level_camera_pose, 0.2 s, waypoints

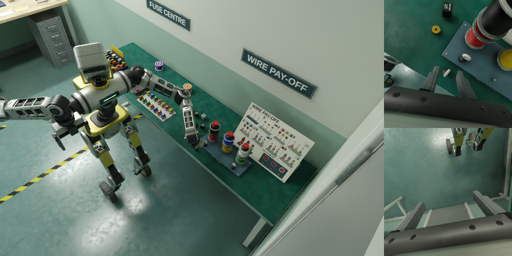R -460 879 654, 0 100 0, 71 0 70, 110. L 87 1244 917, 19 88 43, 91 0 -41, 40. Base. Camera 1315, 3 77 64, 100 -4 0
R385720413500600500571500570110 L522811479519588543591500459040 B500500500

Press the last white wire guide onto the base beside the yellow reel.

L522816479519588543591500459040
